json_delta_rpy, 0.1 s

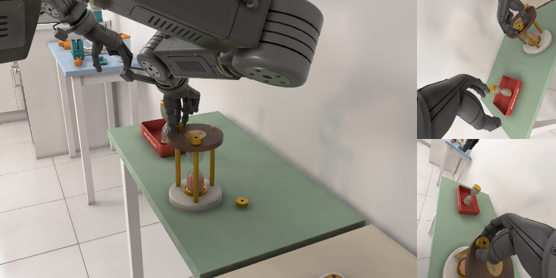R 425 -49 173, 0 0 -100, 89 46 0, 24, tips 13 21 105, 20 57 105, 5 57 104, -9 35 47, -18 35 43. L 437 208 244, 20 24 -95, -77 64 0, 50, tips 13 -7 105, 20 -71 106, 5 -70 105, -8 -34 56, -18 -32 50. Base. Camera -127 -685 533, 65 63 -42, 70 -71 1

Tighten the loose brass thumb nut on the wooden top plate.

{"right": {"position": {"x": 0.1, "y": -0.5, "z": 0.2}, "rotation": {"roll": -0.1, "pitch": 0.0, "yaw": 9.4}, "grip": 0.33, "thumb": {"thumb_x": 0.0, "thumb_y": -1.4, "thumb_z": 0.2}, "index": {"index_x": 0.0, "index_y": 1.5, "index_z": 0.0}, "middle": {"middle_x": 0.0, "middle_y": 1.4, "middle_z": 0.0}}}
